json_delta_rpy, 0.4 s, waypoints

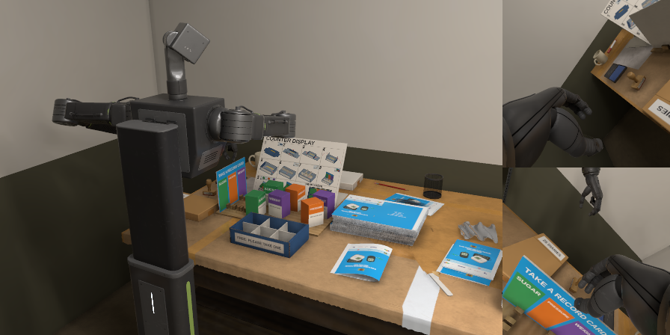R 528 135 1032, 3 7 -100, -1 100 7, 15, tips 12 26 105, 20 53 105, 5 53 105, -8 34 56, -18 33 50. L 395 459 1041, 19 16 -97, -98 9 -18, 40, tips 13 -13 104, 20 -65 106, 5 -66 105, -9 -34 55, -18 -33 50. Base. Camera -1116 -993 1672, 80 50 -33, 52 -86 -3

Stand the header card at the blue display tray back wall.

{"right": {"position": {"x": 3.6, "y": 2.9, "z": -46.9}, "rotation": {"roll": 0.1, "pitch": -0.5, "yaw": -0.3}, "thumb": {"thumb_x": -0.4, "thumb_y": 0.1, "thumb_z": 0.0}, "index": {"index_x": 0.0, "index_y": -0.2, "index_z": 0.0}, "middle": {"middle_x": 0.0, "middle_y": 0.1, "middle_z": 0.0}, "little": {"little_x": 0.2, "little_y": 0.0, "little_z": 0.1}}, "left": {"position": {"x": -0.5, "y": -1.0, "z": 0.6}, "thumb": {"thumb_x": 0.1, "thumb_y": -0.4, "thumb_z": -0.1}, "middle": {"middle_x": 0.0, "middle_y": -0.1, "middle_z": 0.0}, "ring": {"ring_x": 0.0, "ring_y": 0.0, "ring_z": -0.6}, "little": {"little_x": 0.4, "little_y": -0.1, "little_z": -0.5}}, "base": {"forward": 0.1, "left": 0.1, "turn_left": 0.0}}
